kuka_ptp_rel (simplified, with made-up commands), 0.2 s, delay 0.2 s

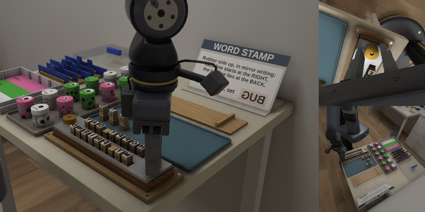R joints 60 34 109 0 38 -165, 240 -306 46, 0 1 -100, -96 -28 0, 32. Torso joints 500. Base. Camera -165 -457 333, 86 30 -41, 34 -94 1

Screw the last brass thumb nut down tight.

PTP_REL {A1 -0.01, A2 -0.06, A3 -0.10, A4 -0.02, A5 0.18, A6 -0.19}
GRIP(12.4)
